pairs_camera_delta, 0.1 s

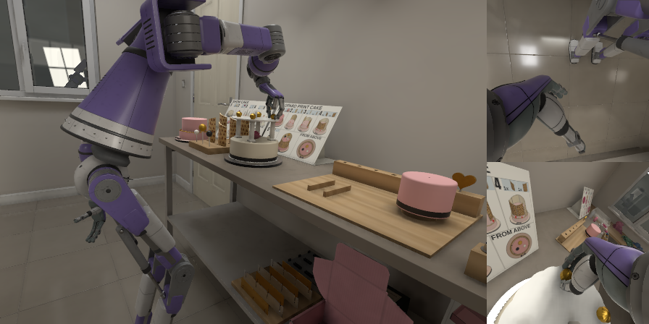R 133 -205 1146, -6 97 24, 74 20 -64, 22, tips 13 28 124, 24 65 125, 6 64 124, -10 43 56. L -629 272 1036, -24 59 -77, -20 -81 -56, 96, tips 15 12 123, 21 -106 124, 4 -106 125, -13 -107 122. Base. Camera 1079, 6 -97 -24

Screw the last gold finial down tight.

R: position x=+0 y=+0 z=+0 rotation rx=+1.0 ry=-18.5 rz=-4.5 grip=+7 thumb thumb_x=+0 thumb_y=-4 thumb_z=+0 index index_x=+0 index_y=+3 index_z=+0 middle middle_x=+0 middle_y=+5 middle_z=+0 ring ring_x=+0 ring_y=+0 ring_z=+0 | L: position x=+0 y=+0 z=+0 rotation rx=+0.1 ry=+0.1 rz=-0.1
